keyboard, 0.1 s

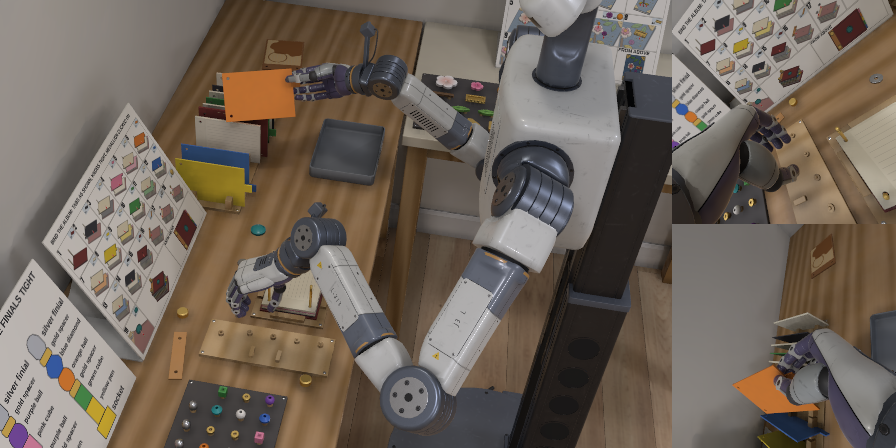R -35 1097 1713, -98 13 -15, -7 46 89, 0, tips 16 43 123, 20 57 125, 5 55 124, -12 53 121, -28 55 110. L -70 1230 1170, 0 100 0, 99 0 -17, 31, tips 15 -24 125, 21 -70 126, 4 -70 126, -12 -70 122, -28 -72 110. Base. Camera 1325, 4 66 75, 100 -6 0

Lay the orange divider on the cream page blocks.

R> d1 f3 s20 k4 q4 l2 little 0 -1 0 L> x1
